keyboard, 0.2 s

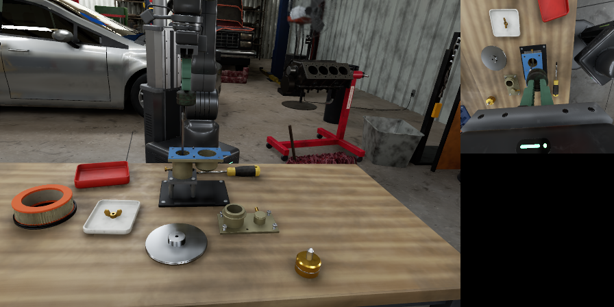R -96 148 761, 0 100 0, -14 0 99, 11. Base. Camera 439, 3 39 92, 100 -7 0

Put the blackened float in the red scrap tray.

> a51 f13 w10 x11
